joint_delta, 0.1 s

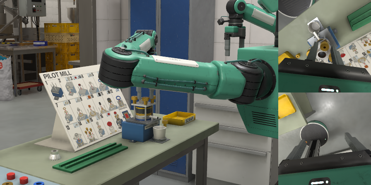R joints 123 60 -85 118 122 -110 65, 417 -284 304, 0 0 -100, 0 -100 0, 110. L joints 107 63 -89 124 106 -99 -150, 453 282 171, 0 0 -100, 53 85 0, 36. Torso joints 577. Camera -549 1366 440, 68 -71 -17, -72 -69 0

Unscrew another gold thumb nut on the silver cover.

R499501500501499501500500 L498500501501499499391500 T501
